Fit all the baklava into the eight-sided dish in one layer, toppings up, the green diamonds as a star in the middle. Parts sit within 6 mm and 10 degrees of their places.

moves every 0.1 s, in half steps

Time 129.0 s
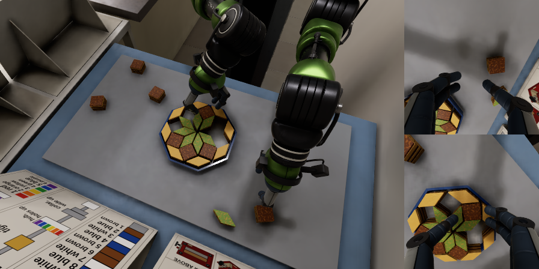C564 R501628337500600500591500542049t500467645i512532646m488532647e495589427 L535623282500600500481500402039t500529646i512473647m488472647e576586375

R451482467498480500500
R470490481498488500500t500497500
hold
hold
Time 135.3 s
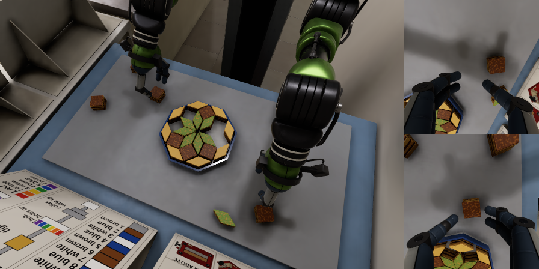C564 R462629357500600500549500587048t500467646i512532647m488531647e491591455 L535623282500600500481500402039t500529646i512473647m488472647e576586375

hold
hold
hold
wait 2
R502518502
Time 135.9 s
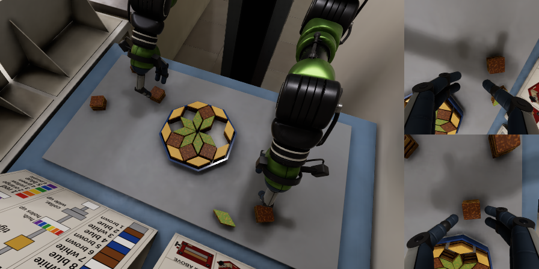C564 R462629357500600500548500588048t500467646i512532647m488531647e491591455 L535623282500600500481500402039t500529646i512473647m488472647e576586375

R502538502500498500500
R502544502
R502536502
R500520502
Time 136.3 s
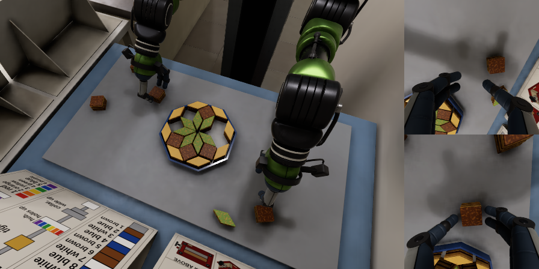C564 R462636357500600500547500588048t500467646i512532647m488531647e491591456 L535623282500600500481500402039t500529646i512473647m488472647e576586375

hold
hold
hold
Rt500504500i500496500m500496500 L483504487500502500500
Rt500505500i500495500m500495500 L464508470500504500500
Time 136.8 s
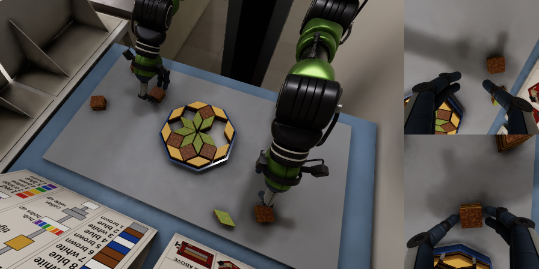C564 R462636358500600500547500588047t500468646i512531647m488531647e491591456 L534623282500600500481500402039t500529646i512473647m488472647e576585375

Rt500505500i500495500m500495500 L439512449500506500500
Rt500505500i500495500m500495500 L424512435500508500500
Rt500505500i500495500m500495500 L417510429498508500500
Rt500501500i500495500m500495500 L419512432498508500500
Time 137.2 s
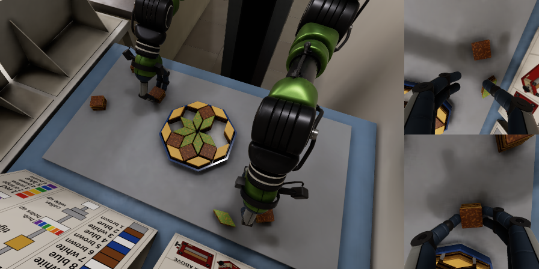C564 R462636357500600500547500588036t500473646i512526647m488526647e491591456 L523625272500600501477501403039t500529646i512473647m488472647e568579364

Rt500503499i500498499m500498499 L434516446498506500500
L449522459
Ri500500499 L471518477
Ri500499500 L487508488498502500500
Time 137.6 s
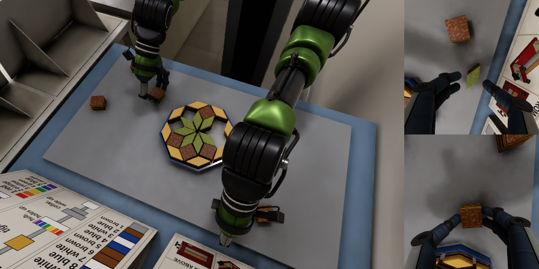C564 R462636357500600500547500588035t500473645i512526646m488525646e491591457 L513629264500600501475501403039t500529646i512473647m488472647e562572355

hold
hold
hold
R502496500
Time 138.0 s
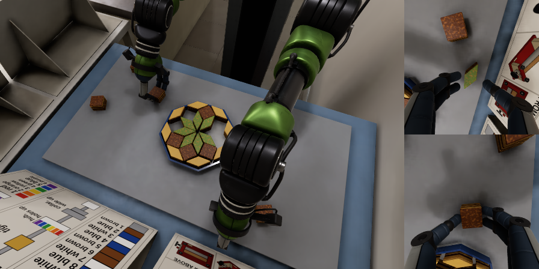C564 R462636358500600500547500588035t500474645i512526647m488526646e491591457 L513629263500600500474500404039t500529646i512473647m488472647e561572355

R500482500
R502466500
R504452499
R510446498
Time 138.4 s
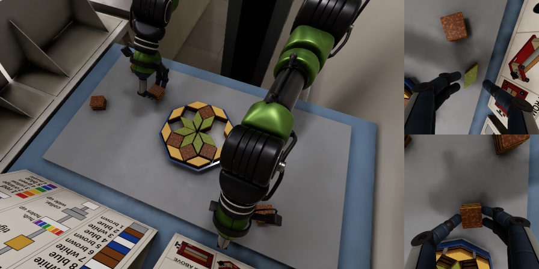C564 R462632357500600500547500588035t500474645i512526647m488525646e491591456 L513629263500600500474500404039t500529646i512473647m488472647e561572355

R526450485500496502500
R547462468500494500500
R571474447500488500500
R589484434500486500500 L500500502
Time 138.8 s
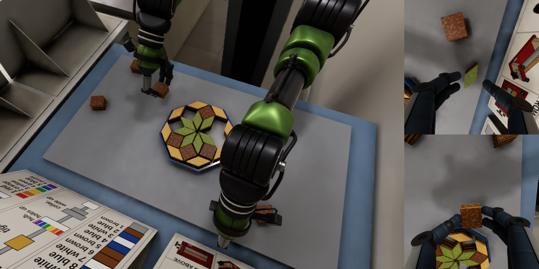C564 R469625353500600500544500590035t500474645i512526647m488525646e489592451 L513629263500600500474500404039t500529646i512473647m488472647e561572355

R598492428500486500500
R596500430500488500500
R581504443500490498500
R561508457
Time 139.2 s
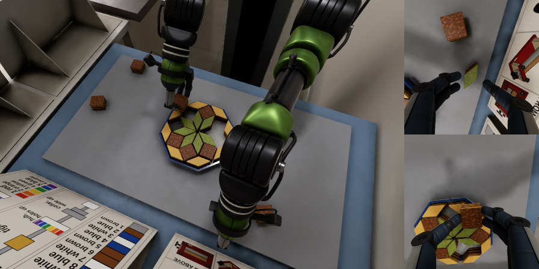C564 R484625341499600500537500593035t500474645i512526647m488525646e489591441 L513629263500600500474500404039t500529646i512473647m488472647e561572355

R538504476
R518502490
hold
hold
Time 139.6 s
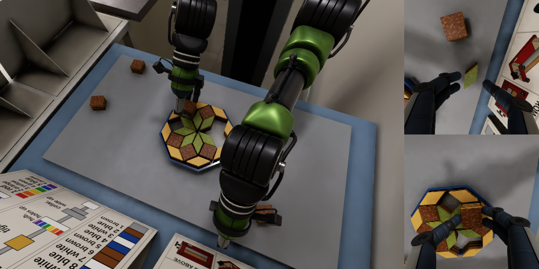C564 R489626337500600500536500593034t500474645i512526647m488525646e490591438 L513629263500600500474500404039t500529646i512473647m488472647e561572355

hold
Ri500498499m500498500
hold
hold
R502504502 L500516502
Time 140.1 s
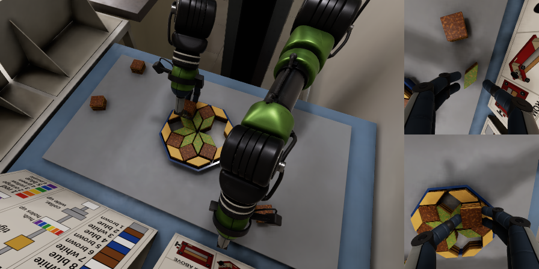C564 R489626338500600500536500593034t500474645i512525646m488525646e490591438 L513629263500600500474500404039t500529646i512473647m488472647e561572355

R502508500 L502534502
R502516500 L502542502
R502520502 L502534502
R502522502 L500520502
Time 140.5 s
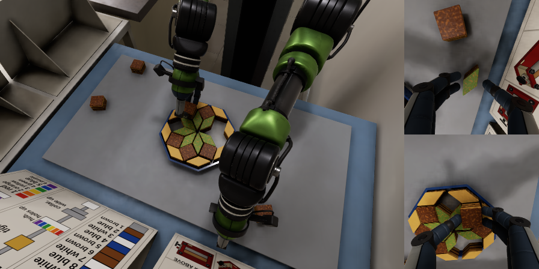C564 R489628337500600500536500593034t500474645i512525646m488525646e489591438 L513635263500600500474500404039t500529646i512473647m488472647e561572355

R501522504
R500516502
hold
hold
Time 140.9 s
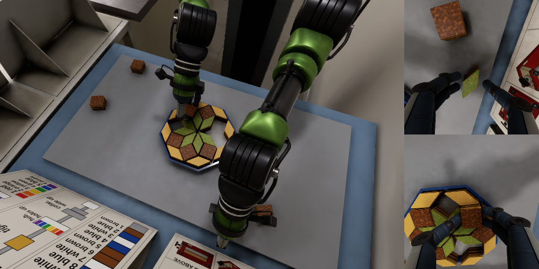C564 R489631337500600500536500593034t500474645i512525646m488525646e489591439 L513636263500600500474500404039t500529646i512473647m488472647e561571355

hold
hold
Rt500501500i500499500m500499500 Lt500494500i500505500m500506500
Rt500499500i500500501m500499500
Rt500498500i500502500m500502500 Lt500494500i500505500m500506500
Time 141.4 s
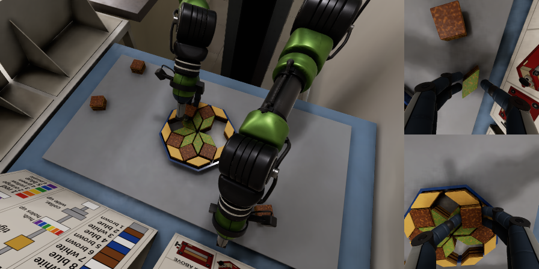C564 R489631337500600500536500593034t500474645i512525646m488525646e489591439 L513636263500600500474500404032t500525646i512476647m488476647e561572355

Rt500497500i500503500m500503500 Lt500494500i500505500m500506500
Rt500496500i500505500m500505500 Lt500494500i500505500m500506500
Rt500496500m500505500 Lt500494500i500505500m500507500
Ri500503500 Lt500499499i500505500m500502499
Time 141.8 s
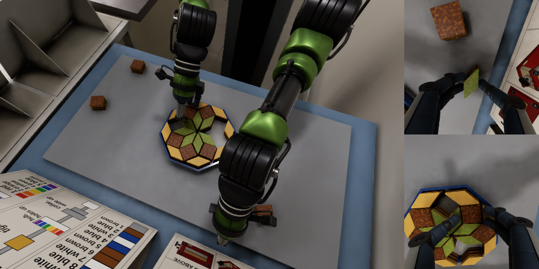C564 R489631337500600500536500593043t500469645i512529646m488530647e489591439 L513636263500600500474500404021t500519646i512482647m488480648e561572355

Rt500498500 Lt500500499i500505500
Li500506500
Lt500497499i500501499m500503499
Lt500495499i500501499m500504499
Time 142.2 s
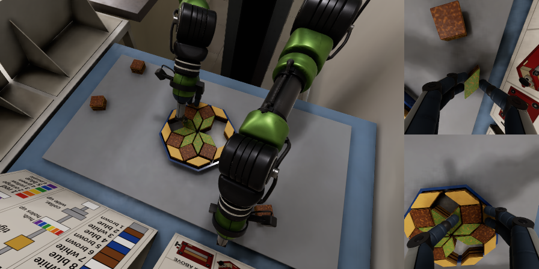C564 R489631337500600500536500593046t500468645i512530646m488531647e489591439 L513636263500600500474500404021t500521646i512485647m488481647e561572355

hold
R500492502 L501490504
R500478502 L501474504i500502499
R489470504500506502500i500501500 L501456504
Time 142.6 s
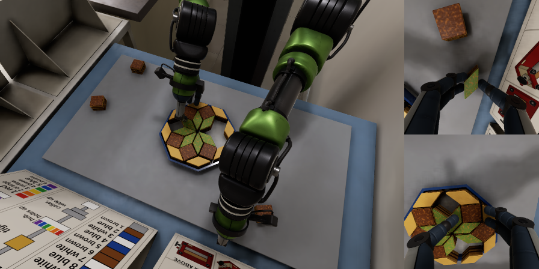C564 R489629337500600500536500593046t500468645i512530646m488531647e489591439 L513634263500600500474500404019t500519646i512484647m488481647e561572355

R469468508500516502500t500499500 L501446506
R441476512500528500500 L498446521500494500500
R418482516500538500500 L495456548500484500500
R401488517500544500500 L491468579500472500500
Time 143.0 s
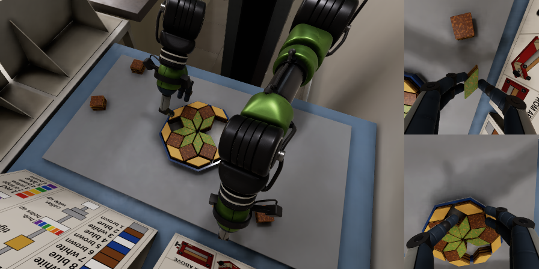C564 R479626339500600500551500586047t500468645i512531646m488531647e489591438 L512626268500600500479500402019t500519646i512484646m488481647e562574357

R392492521500548500500m500501500 L487480611500464500500
R390496522500550500500 L485486629500462500500
R390498522500550502500 L485494640502460500500
R392498519500550502500 L485496642502462500500
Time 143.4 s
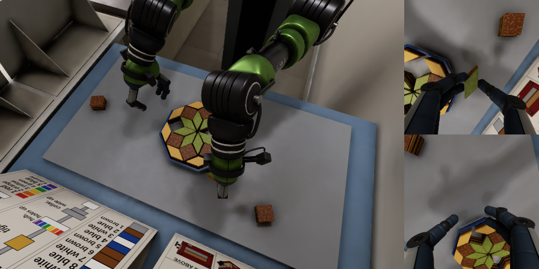C564 R461625342501600500573500568047t500467645i512531646m488532647e487591437 L510624288500600499500499400019t500519646i512484646m488481647e564581371

R392498519500548502500 L485500644502462500500
R391498517500548502500 L485502640502462500500
R392498519500548502500 L486504635502462500500
R392498519500548502500 L489506618502464498500
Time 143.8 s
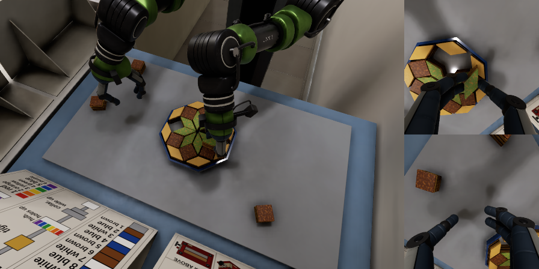C564 R442625345501600500589499545047t500467645i512531646m488532647e485591433 L507624311499600500522500402019t500519646i512484646m488481647e567586383

R390498520500546502500 L490508596502468498500
R394502519500546502500 L494508564500476498500
R398506518500544502500 L497506535
R411514515500540502500 L499502516502494500500
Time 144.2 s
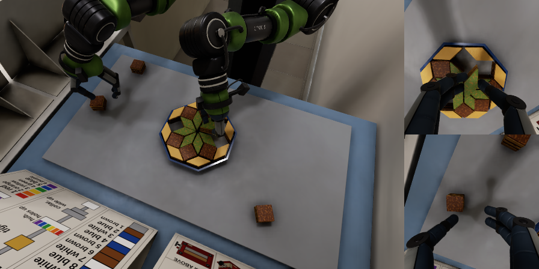C564 R424626348501600500598499520047t500467645i512531646m488532647e480589428 L506626321500600499534499406019t500519645i512484646m488481647e568587388

R429520514500532502500
R453520509500522502500
R475512507
hold
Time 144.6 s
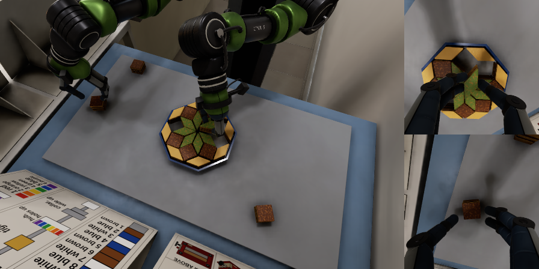C564 R416629349500600500600500508047t500467645i512531646m488532647e476588425 L506626322500600500535500406019t500519645i512484646m488481647e568587388

hold
hold
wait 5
R504498499 L504500501
hold
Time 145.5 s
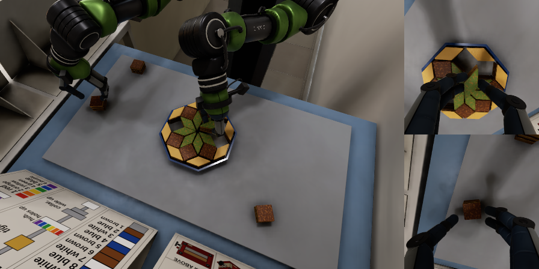C564 R416629349500600500600500508047t500467645i512531646m488532647e476588425 L506626322500600500535500406019t500519645i512484646m488481647e568587388

hold
hold
hold
R502516502 L502502502500506500500t500498499
R502534502498502500500 L504506501498510500500m500502500
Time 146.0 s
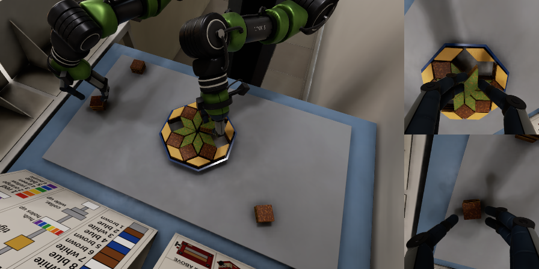C564 R416630349500600500600500508047t500467645i512531646m488532647e476588424 L506626322500600500534500406019t500519645i512484646m488481647e568588388

R504542501 L504514501i500501500
R502534502 L504520501
R502520502500500500500 L502524502
L500524502500502502500t500499500
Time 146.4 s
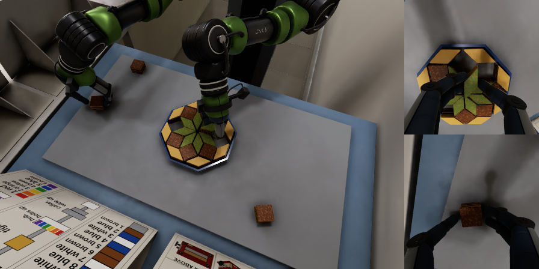C564 R416636349500600500600500507047t500467645i512531646m488532647e477588425 L506630322500600500531500405019t500519645i512484647m488481647e570588389

L500516502500506502500
L498508502500510500500
hold
hold
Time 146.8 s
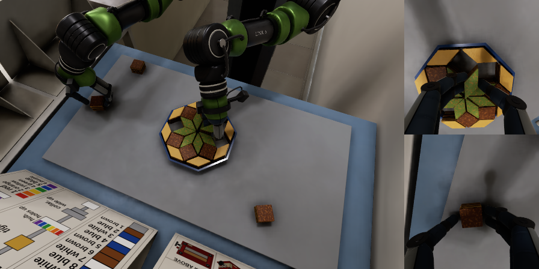C564 R416636349500600500600500507047t500467645i512531646m488532647e477588425 L506631322500600500526500404019t500519646i512484647m488482647e570588390

hold
hold
Rt500504500i500495500m500495500 Lt500499500m500501500
Lt500499500i500501500m500501500
Rt500505500m500495500 Lt500502500i500498500m500498500
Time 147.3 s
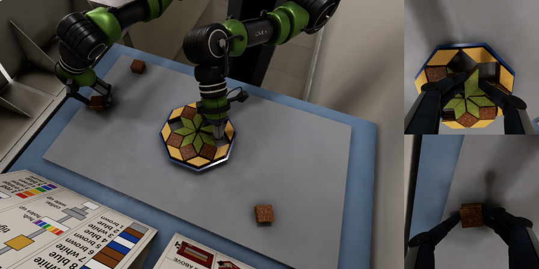C564 R416636349500600500600500507041t500470645i512527646m488528646e477588425 L506631322500600500526500403020t500520646i512484647m488481647e570588390

Rt500504500i500495500m500495500 Lt500503500i500497500m500497500
Rt500504500i500496500m500495500 Lt500504500i500495500m500495500
Rt500499500i500495500m500495500 Lt500508500i500490500m500491500
Rt500502500i500499500m500499500 Lt500508500i500489500m500489500
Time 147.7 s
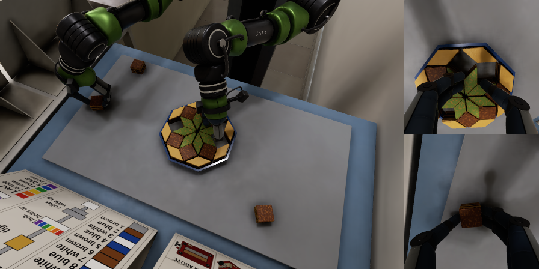C564 R416636349500600500600500507036t500472646i512524647m488524647e477588425 L506631322500600500526500403032t500526646i512478647m488476647e570588390

Rt500503499 Lm500489499
Rt500505499i500499499m500499499 Lm500492499
hold
R502490502 L502492502m500501500
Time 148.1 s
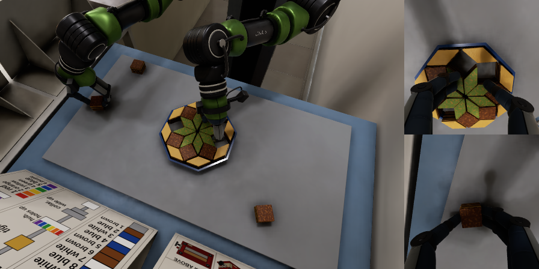C564 R416636349500600500600500507035t500473645i512525646m488525646e477588425 L506631322500600500526500403044t500530646i512471647m488467646e570588390

R502474502 L502478502m500504500
R504456499 L508470490500502500500
R506446499 L521468469500504500500
R519446494500498500500 L537476442500506500500
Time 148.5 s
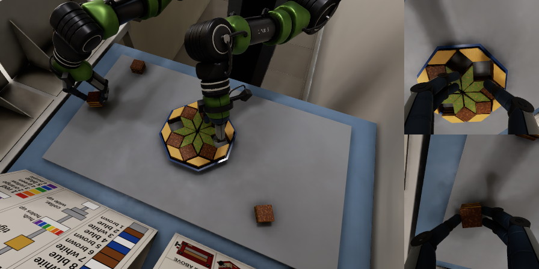C564 R417630349500600500600500507035t500474645i512525646m488525646e476588425 L507627319500600500525500403042t500530646i512471647m488471646e570588389

R542456488500496500500 L551482417500508500500
R573468478500492500500 L560488399500508500500
R600480470500486500500 L566494391500508500500
R619486464500482500500 L566496389500508502500
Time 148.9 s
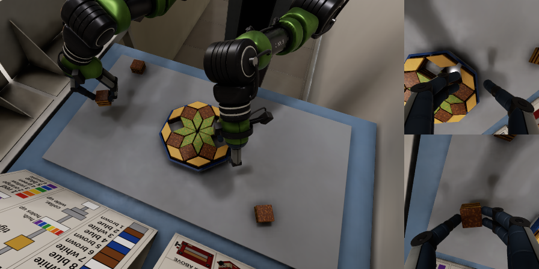C564 R429625345500600500599501513034t500474645i512525646m488525646e479588425 L517625302500600501520500402042t500530646i512471647m488471646e570587383

R627492461500480500500 L568498389498508500500
R629496460500480500500 L566498389498510500500
R629500460500480500500 L566498389498512500500
R629500460500478498500 L564500392498512500500
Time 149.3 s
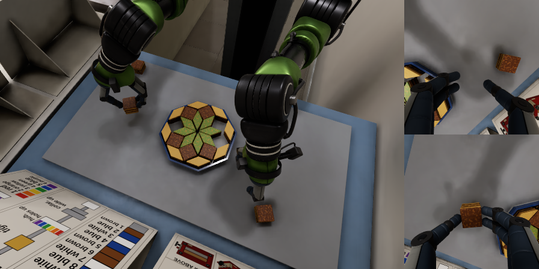C564 R450624338499600500597501524034t500474645i512525646m488525646e484589425 L528625284500600501514501401042t500530646i512471647m488471646e571584374

R628500458500478498500 L561506396498514500500
R626500459500480498500 L554514410498514500500
R621502462500482498500 L543520428498516500500
R606504469500484498500 L529520451498512500500
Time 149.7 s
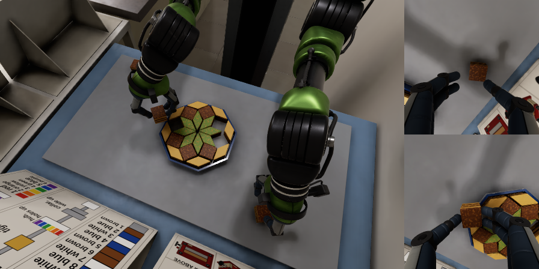C564 R471625331499600500594501535034t500474645i512525646m488525646e488588422 L536628269500600501506501400042t500530646i512471647m488471646e572581365

R585508475500488498500
R558506485 L506504491
hold
R512500498 L500498502
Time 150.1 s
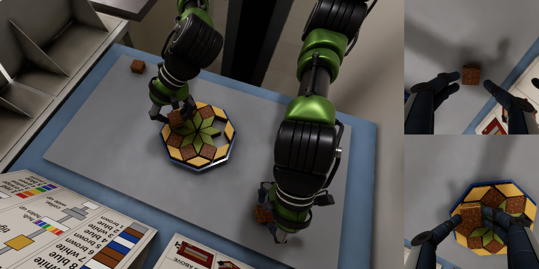C564 R480626328500600500592500539034t500474645i512525646m488525646e491588420 L538629266500600500504500400042t500530646i512471647m488471646e572580363

hold
hold
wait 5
R497500505 L499498504
hold
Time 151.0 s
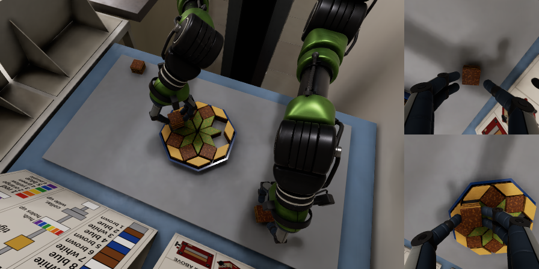C564 R480626328500600500592500539034t500474645i512525646m488525646e491587419 L538629266500600500504500400042t500530646i512471647m488471646e572580363

hold
L498498502
hold
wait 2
R498502502 L500502502t500503499i500497500m500498500
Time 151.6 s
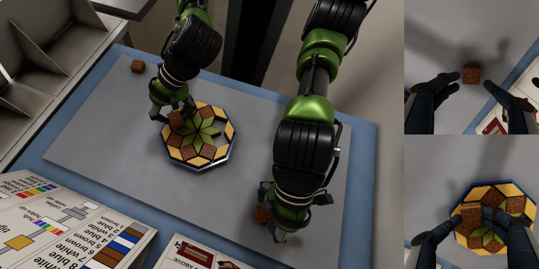C564 R480626328500600500592500539034t500474645i512525646m488525646e491588420 L537629266500600500504500400042t500530646i512471647m488471646e572580363

R498504502 L498510502
R498512502500502500500 L498522502t500502500
R498518502 L498530502
R498524502 L500530502
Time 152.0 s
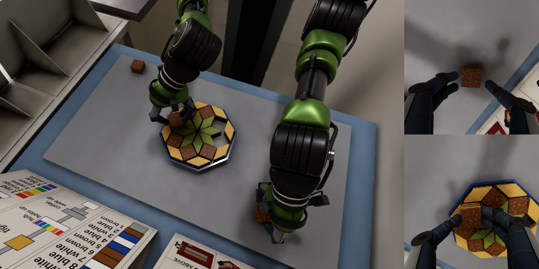C564 R480628328500600500592500538034t500474645i512525646m488525646e491588420 L537633266500600500504500400047t500533646i512468647m488469646e572580363

R498524502 L500526502
R500516502 L501516504
R500508502 L501508504
hold
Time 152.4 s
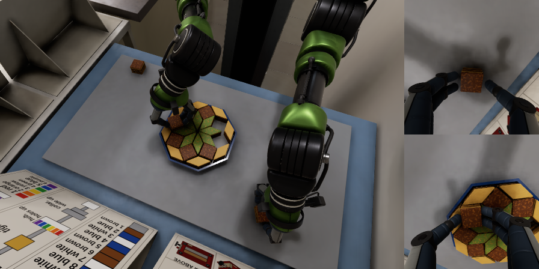C564 R480631328500600500592500538034t500474645i512525646m488525646e491588420 L537636266500600500504500400047t500533646i512468647m488469646e572580363

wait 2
Rt500501500 Lt500495500i500504500m500504500
Ri500499500m500499500 Li500505500
Rt500499500i500501500m500501500 Lt500495500i500505500m500504500
Rt500498500i500503500m500503500 Lt500495500i500505500m500504500
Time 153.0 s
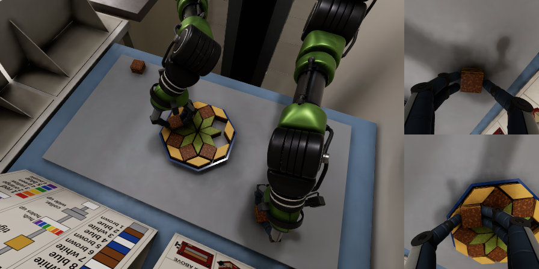C564 R480631328500600500592500538034t500474645i512525646m488525646e491588420 L537636267500600500504500400039t500528646i512472647m488472646e572580363

Rt500496500i500504500m500504500 Lt500495500i500505500m500504500
Rt500495500i500505500m500505500 Lt500499500i500501500m500504500
Lt500497499i500502499m500501500
Rt500497500i500503500m500503500
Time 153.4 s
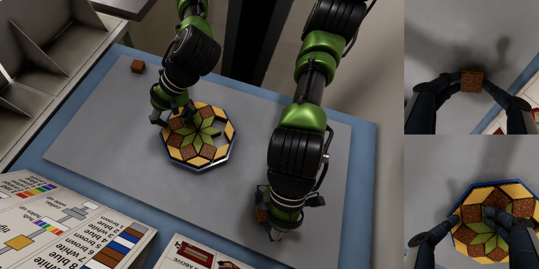C564 R480631328500600500592500538044t500469645i512530646m488530646e491588420 L537636267500600500504500400036t500527646i512474647m488474647e572580363

R500498502 L500496502t500495499i500503500m500501500
R500486502 L500482502t500496499i500503500
R497474507 L500464502m500502499
R485468525500504500500 L499450504
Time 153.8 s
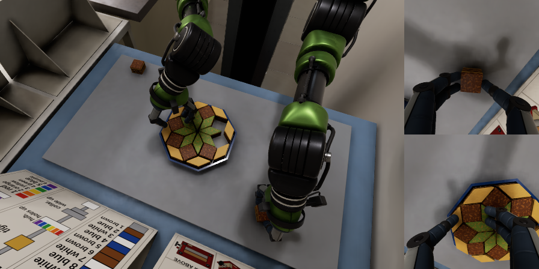C564 R480629328500600500592500538046t500468645i512531646m488531646e491588420 L537634266500600500504500400034t500525645i512474647m488474647e572580363

R469474551500510500500 L496444511
R451480583500518500500 L488450531500504500500
R437486604500524500500 L478462555500508500500
R429492618500528500500 L466474586500512500500
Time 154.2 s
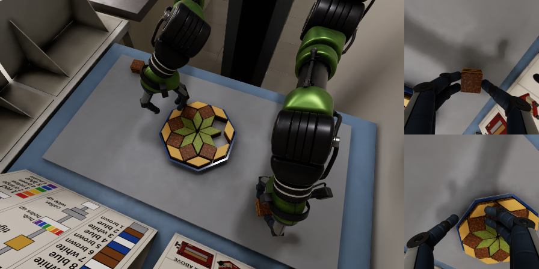C564 R473626339500600499595500530047t500468645i512531646m488531646e489590429 L535626270500600500502500400034t500525645i512474647m488474646e572581366

R426496623500530502500 L456484608500516500500
R424498623502532502500 L452490621500518500500
R426498623502536502500 L451496626500520500500
R426498623502538500500 L451498626502522500500
